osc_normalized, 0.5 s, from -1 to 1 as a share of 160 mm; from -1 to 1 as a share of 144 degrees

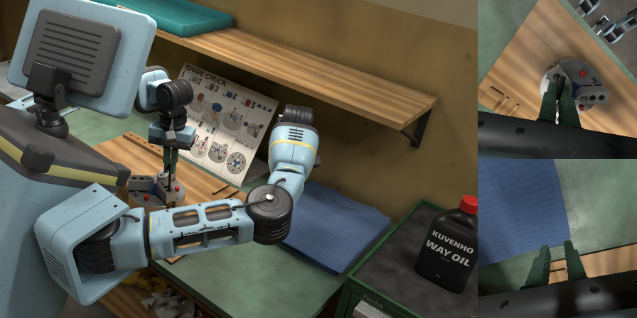R 601 -321 162, 0 -1 -100, -100 0 0, 22. L 418 -74 183, -3 -1 -100, -51 86 0, 6. Base. Camera -377 -901 893, 69 52 -50, 65 -75 11

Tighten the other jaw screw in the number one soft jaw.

[0.000, 0.000, 0.000, 0.000, 0.000, 0.000, 0.60, 0.008, 0.025, -0.004, -0.001, -0.002, -0.435, 1.00, 0.000, 0.000, 0.000]
